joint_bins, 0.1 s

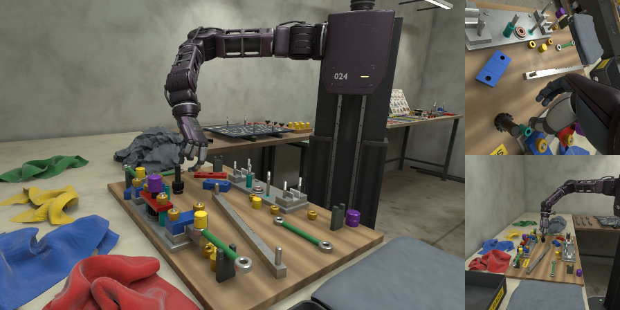R joints 91 74 -118 97 102 -44 -68, 439 -349 111, 15 -32 -94, 21 93 -29, 27, tips 13 20 104, 20 59 106, 6 59 105, -9 34 55, -18 32 50. Torso joints 730. Base. Camera 1037 41 319, -88 -39 -25, -41 91 3

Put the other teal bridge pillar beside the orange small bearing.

124 123 127 119 123 132 133 86 128 128 128 128 128 128 128 128 128 128 128 128 128 128 128 128 128 128 128
